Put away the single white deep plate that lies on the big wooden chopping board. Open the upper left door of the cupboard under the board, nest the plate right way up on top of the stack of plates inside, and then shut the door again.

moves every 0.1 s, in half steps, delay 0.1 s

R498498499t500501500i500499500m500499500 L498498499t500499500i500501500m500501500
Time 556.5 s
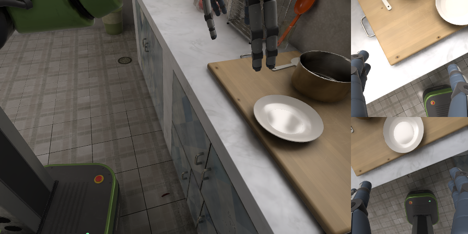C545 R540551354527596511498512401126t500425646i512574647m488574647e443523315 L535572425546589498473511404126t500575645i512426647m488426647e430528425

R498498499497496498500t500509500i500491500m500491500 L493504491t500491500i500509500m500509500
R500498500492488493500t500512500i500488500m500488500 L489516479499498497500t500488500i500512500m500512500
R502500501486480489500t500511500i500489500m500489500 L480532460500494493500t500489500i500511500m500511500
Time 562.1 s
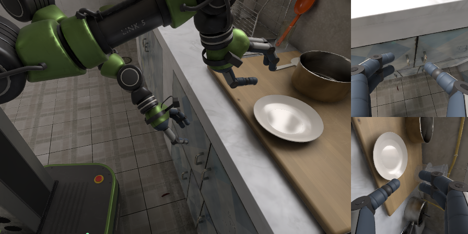C545 R550574357581555521553416514031t500475645i512523646m488523646e434548320 L511641369570570508503509400050t500534645i512467646m488467646e402557411

R498554499e503556499 L498556499e503556499
R498556499e503556499 L500556500e503556499
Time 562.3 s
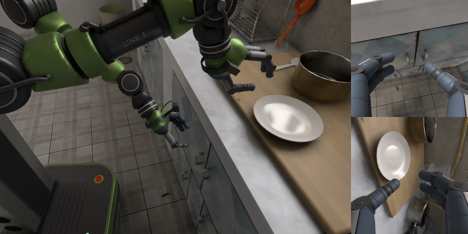C545 R550578357581555521553416514031t500475645i512523646m488523646e434551320 L511644369570570508503509400050t500534645i512467646m488467646e402559411

R498556499e503556499 L500554500e503556499
R498556499e503556499 L498556499e503556499
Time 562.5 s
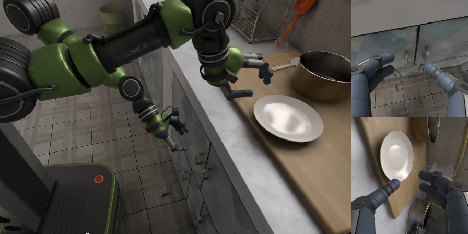C545 R550582357581555521553416514031t500475645i512523646m488523646e434555320 L511649369571570508503509400050t500534645i512467646m488467646e402564411

R497554501e502556501 L498554499e503556499
R497552501e502556501 L498554499e500556500
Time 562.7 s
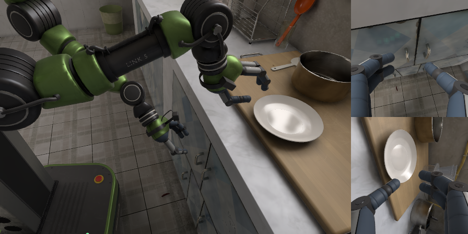C545 R550588357581555521553416514031t500475645i512523646m488523646e434562320 L511654369570570508503509400050t500534645i512467646m488467646e402571411

R497554501e502556501 L497554501e500558500
R498556499e503556499 L497556501e500558500
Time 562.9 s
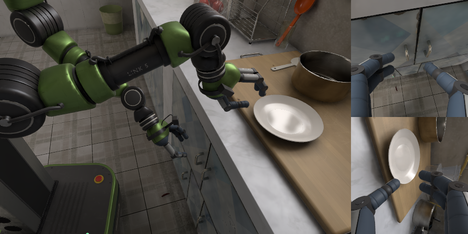C545 R550591357581555521553416514031t500475645i512523646m488523646e434564320 L511658369570570508503509400050t500534645i512467646m488467646e402573411

R498554499e503556499 L497554501e500558500
R498554499e503556499 L500554500e503556499
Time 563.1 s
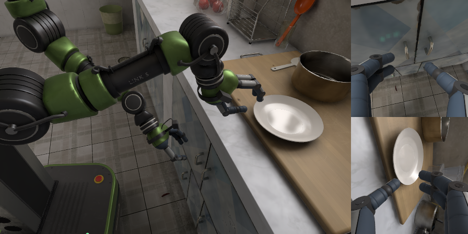C545 R550597357581555521553416514031t500475645i512523646m488523646e434571320 L511663369570570508503509400050t500534645i512467646m488467646e402580411

R497548501e503556499 L500548500e500556500
R497540501e504552500 L500540500e496556502
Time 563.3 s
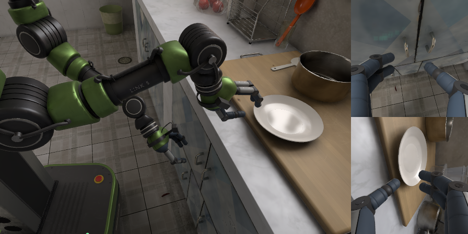C545 R550601357581555521553416514031t500475645i512523646m488523646e434575320 L511668369570570508503509400050t500534645i512467646m488467646e402584411

R497526501e504538500 L498528499e496542502
R498514499
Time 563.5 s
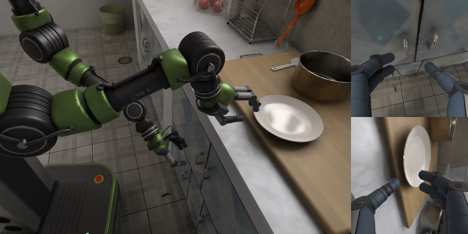C545 R550604357581555521553416514031t500475645i512523646m488523646e434578320 L511670369570570508503509400050t500534645i512467646m488467646e402586411

hold
R498502499
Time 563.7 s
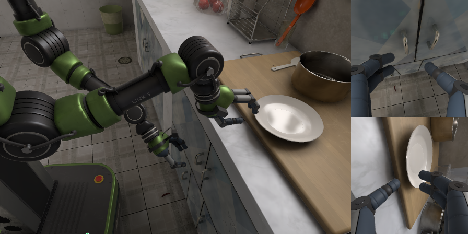C545 R550606357581555521553416514031t500475645i512523646m488523646e434580320 L511672369571570508503509400050t500534645i512467646m488467646e401589411

hold
hold
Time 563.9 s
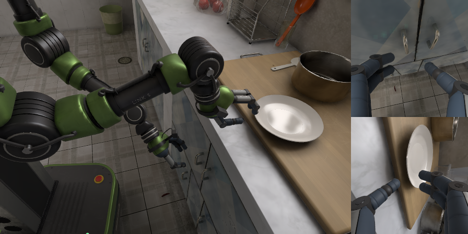C545 R550606357581555521553416514031t500475645i512523646m488523646e434580320 L511672369571570508503509400050t500534645i512467646m488467646e401589411

hold
R516514505501498503500 L509508505t500495500i500505500m500505500
R532530509499498506500 L519518507
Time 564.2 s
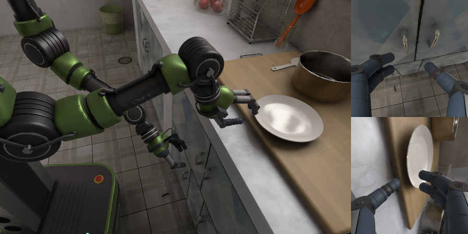C545 R550606357581555521553416514031t500475645i512523646m488523646e435580320 L511673369570570508503509400048t500534645i512468646m488468646e402589411

R550544513498500508500 L533530510t500495500i500505500m500505500
R560548517497500510500 L542538511498500499500t500495500i500505500m500505500
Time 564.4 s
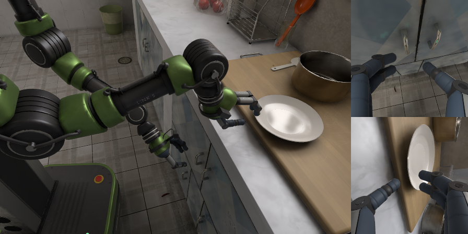C545 R554610358580557521555418514031t500475645i512523646m488523646e439578321 L513675370571570508503509400041t500530645i512471646m488471646e405589410

R560538517498500508500 L544540512t500495500i500505500m500505500
R554526516 L541538513t500495500i500505500m500505500
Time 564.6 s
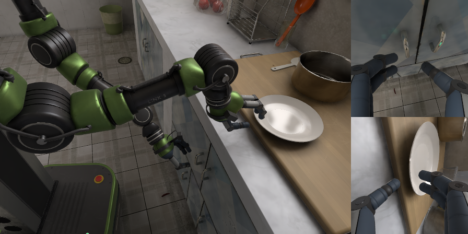C545 R558613359579558520557419515031t500475645i512523646m488523646e441577322 L516677370571570508502509400037t500528645i512473646m488473646e408588409

R542512511 L536528510t500495500i500505500m500505500
R534504509 L530520508t500495500i500505500m500505500
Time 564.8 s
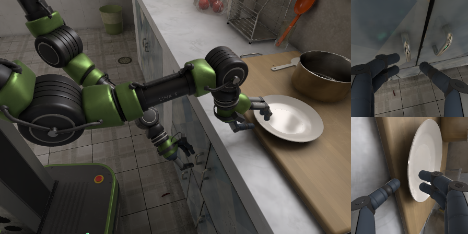C545 R563615361578560520558420515031t500475645i512523646m488523646e448572324 L520681371571570508503508400030t500524645i512477646m488477646e417586407

R530500508 L526514506t500495500i500505500m500505500
R528498507 L522510506t500495500i500505500m500505500
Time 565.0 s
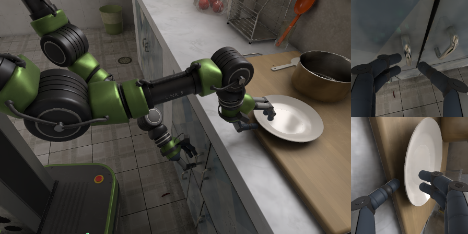C545 R565615361578560520558420515031t500475645i512523646m488523646e449571325 L522682372571570508503508400025t500522645i512479646m488479646e419585406

R520500505 L515506502t500495500i500505500m500505500
Lt500495500i500505500m500505500
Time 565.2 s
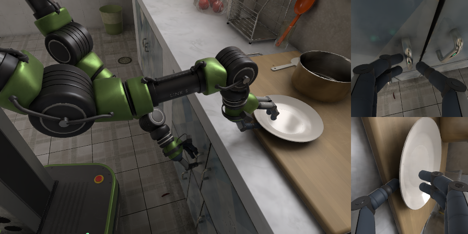C545 R568615362578560520558420515031t500475645i512523646m488523646e453568326 L524683372571570508503508400018t500518645i512483646m488483646e425582405

Lt500495500i500505500m500505500
R497498501500500500500 L497498501t500495500i500505500m500505500
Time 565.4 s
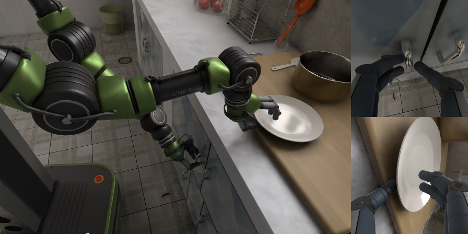C545 R568615362577560520558420515031t500475645i512523646m488523646e453567326 L525684372571570508503508400014t500516645i512485646m488485646e426582404

R497498501 Lt500495500i500505500m500505500
Lt500498500i500505500m500505500
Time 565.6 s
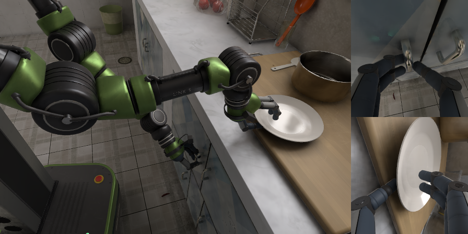C545 R568615362578560520558420515031t500475645i512523646m488523646e453567326 L525684372571570508503508400009t500513646i512488647m488488647e426582404

Lt500501500i500505500m500505500
Li500505500m500500499
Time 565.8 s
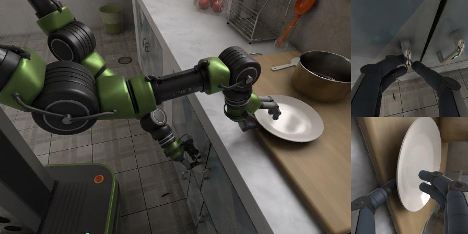C545 R568615362577560520558420515031t500475645i512523646m488523646e453567326 L525684372571570508503508400006t500513646i512490647m488489647e426582404

Li500505500
L499496502t500487495i500507497m500509497
Lt500477489i500514492m500517493
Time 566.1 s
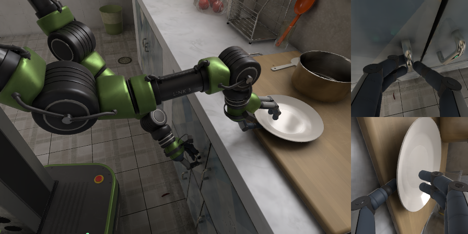C545 R568615362577560520558420515031t500475645i512523646m488523646e453567326 L525684372571570508503508400006t500514646i512493647m488490646e426582404

Lt500480490i500512493m500515494
Lt500480490
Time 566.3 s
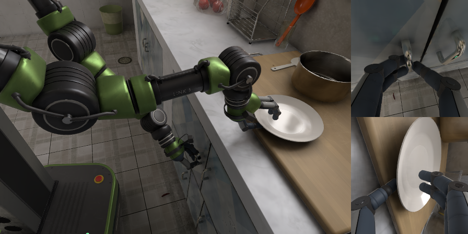C545 R568615362577560520558420515031t500475645i512523646m488523646e453567326 L525684372571570508503508400002t500512645i512494646m488492646e426582404

L496496502t500478488i500513493m500517492
Lt500476486i500516491m500519490
Ri500487499m500487499 Lt500472483i500519489m500522488
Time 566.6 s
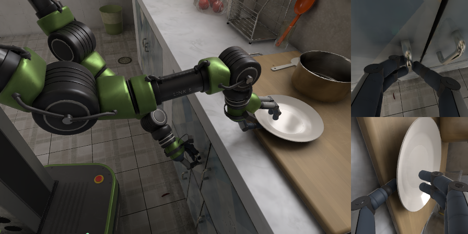C545 R568615362577560520558420515031t500475645i512523646m488523646e453567326 L525684372571570508502508400001t500511645i512495646m488492646e426582404

Ri500481494m500481494
Rt500499501i500481494m500481494 Lm500522489
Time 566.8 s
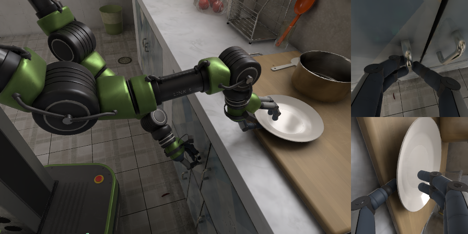C545 R569616362577560520558420515022t500475645i512514645m488514645e453567326 L525684372570571508502508400000t500511645i512495646m488492646e426582404

Ri500482492m500482492 Li500518490
hold
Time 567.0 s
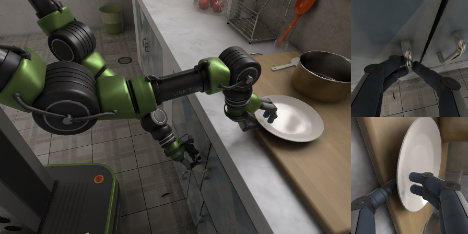C545 R568615362577560520558420515013t500475646i512506641m488506641e453567326 L525684372570571508502508400000t500511645i512495646m488492646e426582404

Rt500499500
hold
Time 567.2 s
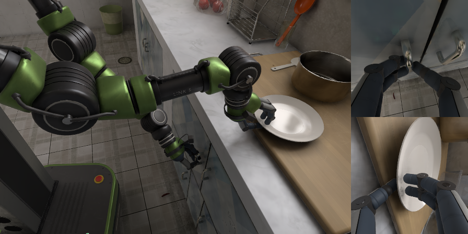C545 R568615362577560520558420515005t500475646i512497638m488497638e453567326 L525684372570571508502508400000t500511645i512495646m488492646e426582404

hold
Rm500499500 L496496502
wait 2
Rt500501500i500493493m500493493
Rt500517499
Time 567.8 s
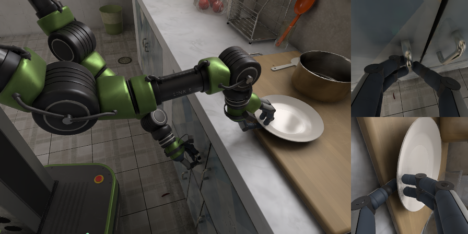C545 R568615362577560520558420515004t500475646i512497637m488496638e453567326 L525684372570571508502508400000t500511645i512495646m488492646e426582404

Ri500492492m500494493
Ri500491491m500492492
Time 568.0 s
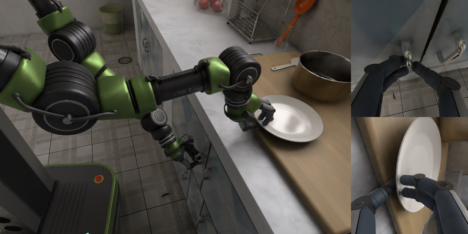C545 R568616362577560520558420515000t500478647i512495635m488494635e453567326 L525684372570571508502508400000t500511645i512495646m488492646e426582404

Ri500486488m500489489
Ri500485487m500485487
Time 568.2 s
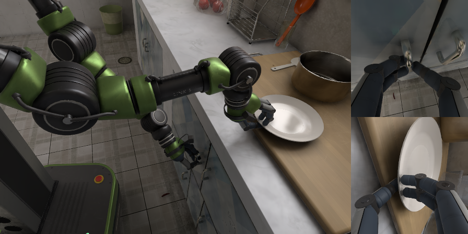C545 R568616362577560520558420515000t500480648i512495635m488495635e453567326 L525684372570571508502508400000t500511645i512495646m488492646e426582404

Ri500485487m500485487
Ri500485487m500485487
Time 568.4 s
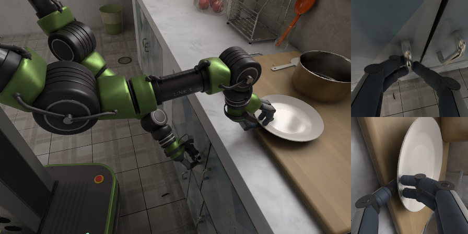C545 R568616362577560520558420515000t500479648i512494634m488495634e453567326 L525684372570571508502508400000t500511645i512495646m488492646e426582404

Rm500485487
hold
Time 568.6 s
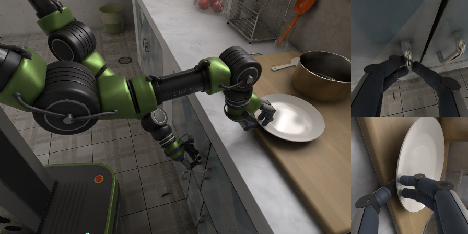C545 R569616362577560520558420515000t500479648i512494634m488493633e453567326 L525684372570571508502508400000t500511645i512495646m488492646e426582404

hold
R496482500500500496500 L481496500500504500500t500473484m500523488
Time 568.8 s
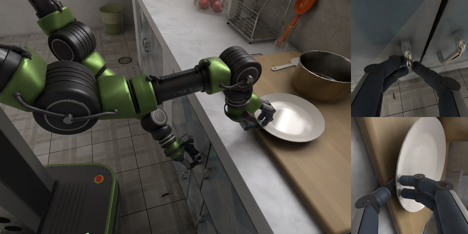C545 R569616362577560520558420515000t500478648i512493634m488492633e453567326 L525684372570571508502508400000t500511645i512495646m488492646e426582404

R496466500502500492500 L461496495500508500500
R493450500503500488500 L425496493500518500500
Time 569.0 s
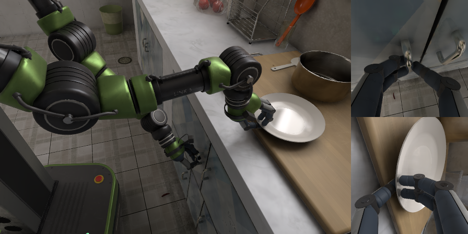C545 R569615362577560520558420515000t500478648i512493633m488492633e453568326 L525684372571571507502508400000t500511645i512495646m488492646e424583405

R484442500504498486500 L388498489500526500500i500520488m500521489
R460446502504496486500 L355498490500534500500
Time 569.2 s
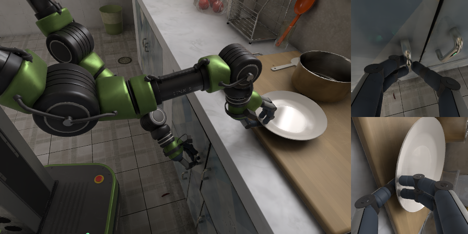C545 R569612362578558521557419515000t500478648i512493633m488492633e452568325 L523684372571571505499508400000t500511644i512494646m488492646e422584406

R438458503 L350496497501538498500
R421476504501494494500 L352496507501540498500i500518490
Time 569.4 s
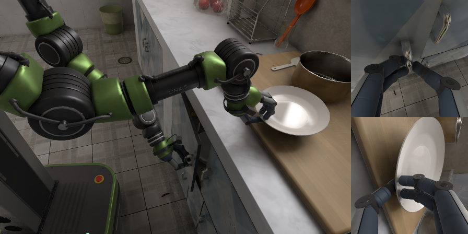C545 R567608362580555522553417514000t500477649i512493633m488492633e449571325 L512684370570571499490508401000t500511645i512495645m488492646e410588409

R413488506500492496500 L352496514499542497500
R405492507501490498500 L352496522499544497500
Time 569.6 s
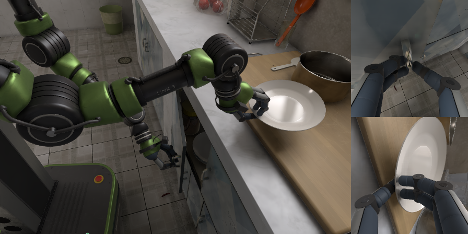C545 R559605362581554524552416515000t500477649i512492633m488491632e441576323 L497684370570571490477509403000t500511645i512495645m488492646e394590415

R401494506501490498500 L352496531498546499500
R399492505501490498500 L356496538500548500500
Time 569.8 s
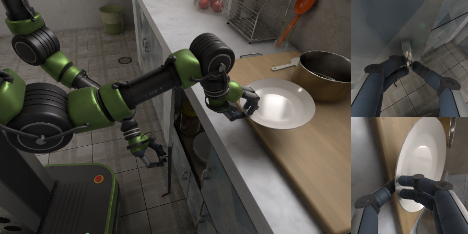C545 R554605363581554525551416516000t500477649i512492633m488491632e438578322 L488684371569571483468508405000t500511645i512496645m488493645e389590416

R401494506501492498500 L362496544501548498500
R411494505501492498500 L368496550499550497500
